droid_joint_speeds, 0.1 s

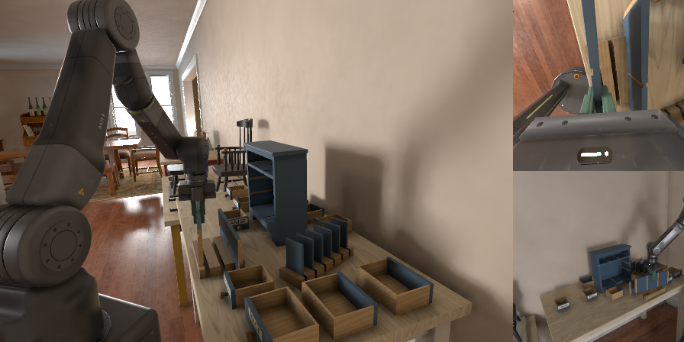R joints -99 39 95 3 45 -27, 38 466 922, -4 2 -100, 82 57 -3, 12. Torso joints 488. Base. Camera 533 -231 1252, -38 90 -21, 93 38 -4

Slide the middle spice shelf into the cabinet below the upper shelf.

[0.13, -0.03, -0.18, 0.72, -0.10, 0.43, 1.00, 0.000, 0.000, 0.000, 0.00]
